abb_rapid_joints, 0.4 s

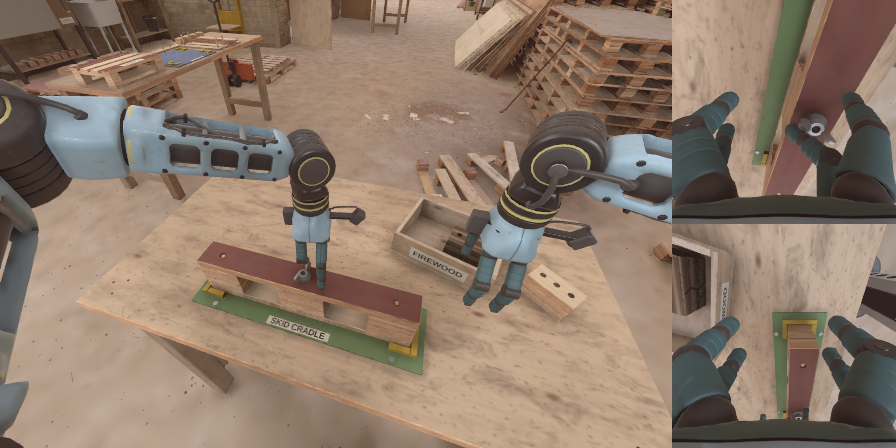R joints 111 55 -100 118 -76 91 71, 411 -191 200, 0 0 -100, -99 17 0, 84, tips 19 -50 131, 19 50 131, -19 50 131, -19 -50 131. L joints 116 28 -119 100 111 -72 67, 463 94 138, 0 1 -100, -100 -7 0, 98, tips 19 63 132, 19 -51 131, -19 -62 132, -19 9 131. Torso joints 711. Base. Camera 135 10 564, 70 9 -71, 13 -99 0
T_ROB_R: MoveAbsJ [111.5,55.3,-100.4,117.8,-75.9,90.7,71.2], vmax, fine, tool0;
T_ROB_R: g_MoveTo 83.9;
T_ROB_R: Set_thumb [18.6,-50.1,131.1];
T_ROB_R: Set_index [18.6,50.1,131.3];
T_ROB_R: Set_middle [-18.6,49.9,131.5];
T_ROB_R: Set_ring [-18.6,-49.6,131.4];
T_ROB_L: MoveAbsJ [115.8,27.6,-118.7,100.1,110.5,-71.7,67.3], vmax, fine, tool0;
T_ROB_L: g_MoveTo 97.9;
T_ROB_L: Set_thumb [18.6,63.3,132.2];
T_ROB_L: Set_index [18.6,-50.8,131.0];
T_ROB_L: Set_middle [-18.6,-62.4,131.6];
T_ROB_L: Set_ring [-18.6,8.8,131.4];
Set_torso [711.0];
Set_base [0.0,0.0,0.0];

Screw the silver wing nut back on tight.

T_ROB_R: MoveAbsJ [111.6,55.3,-100.3,117.9,-75.7,90.9,71.3], vmax, fine, tool0;
T_ROB_R: g_MoveTo 84.4;
T_ROB_R: Set_thumb [18.6,-50.0,131.1];
T_ROB_R: Set_index [18.6,50.6,131.1];
T_ROB_R: Set_middle [-18.6,50.8,131.3];
T_ROB_R: Set_ring [-18.6,-50.5,131.2];
T_ROB_L: MoveAbsJ [118.9,25.8,-119.6,106.9,111.5,-68.8,88.1], vmax, fine, tool0;
T_ROB_L: g_MoveTo 98.0;
T_ROB_L: Set_index [18.6,-51.2,130.9];
T_ROB_L: Set_middle [-18.6,-62.3,131.6];
T_ROB_L: Set_ring [-18.6,7.2,131.0];
Set_torso [709.8];
